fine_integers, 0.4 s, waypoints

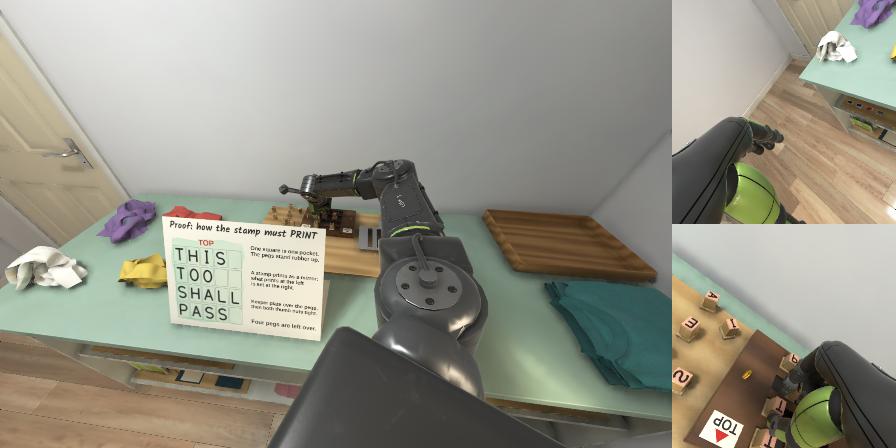R 480 -653 59, 0 0 -100, 35 -94 0, 10, tips 15 30 124, 15 65 126, 6 44 70, -10 41 63, -22 39 57. L 525 267 374, 0 0 -100, -100 0 0, 96, tips 15 12 123, 21 -106 124, 4 -106 125, -13 -107 122, -28 -104 102. Base. Head -60 40. Camera 65 -75 619, 38 -66 -65, -87 -50 0
48022,-65345,5907,-30903,-5605,-4,993,1496,2951,12390,1501,6523,12553,616,4365,6995,-953,4071,6301,-2162,3884,5730,52492,26725,37426,22194,-22213,-17,9600,1509,1201,12308,2108,-10566,12423,399,-10619,12530,-1252,-10691,12154,-2812,-10436,10222,0,0,0,-10521,7014

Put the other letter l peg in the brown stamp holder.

47588,-65593,7407,-30827,-5533,2,915,1510,2954,12396,1534,6410,12546,640,4296,7359,-951,4062,6482,-2143,3886,5986,52520,26711,37452,22194,-22211,3,9600,1509,1201,12308,2108,-10566,12424,399,-10619,12530,-1252,-10691,12154,-2812,-10436,10222,13,8,2,-10497,7004
